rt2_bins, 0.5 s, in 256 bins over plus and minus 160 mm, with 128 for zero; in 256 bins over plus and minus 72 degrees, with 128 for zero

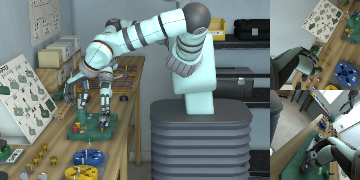R 358 37 66, 0 0 -100, 10 100 0, 23, tips 13 20 105, 20 55 105, 5 57 105. L 397 451 217, 0 0 -100, -94 34 0, 19, tips 13 -23 105, 20 -55 105, 5 -55 105. Base. Camera 133 1800 617, 6 -96 -26, -100 -6 -1

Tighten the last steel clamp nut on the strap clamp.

0 128 128 128 128 128 128 242 131 153 117 127 117 123 128 118 123 128 128 128 128 128 128 194 128 128 128 128 128 128 128 128 128 128 128 128
